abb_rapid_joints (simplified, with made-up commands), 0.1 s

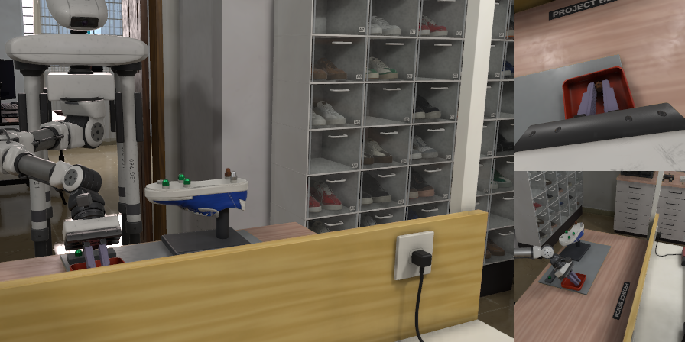R joints 42 90 -94 80 -116 49 40, 988 7 29, 68 11 -72, 16 -99 0, 14. Torso joints 600. Camera 2117 -28 479, -93 30 -21, 30 95 1
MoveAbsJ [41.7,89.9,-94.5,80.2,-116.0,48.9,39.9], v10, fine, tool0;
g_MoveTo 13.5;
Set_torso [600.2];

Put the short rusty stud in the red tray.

g_MoveTo 25.6;
